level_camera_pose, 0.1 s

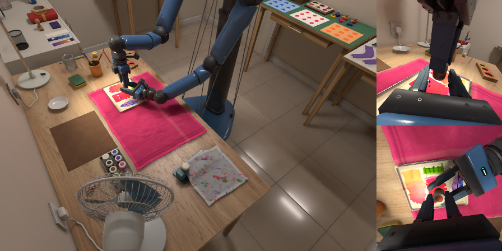R -304 800 969, 1 100 0, 64 0 -76, 29. L -304 834 970, -91 7 41, 41 0 91, 46. Base. Camera 1656, 4 76 64, 100 -5 0
R424700492501600500564500424029 L424708492409507541541500591046 B500500500

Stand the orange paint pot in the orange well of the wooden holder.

R424700492501600500564500424025 L425708492409507541541500591050
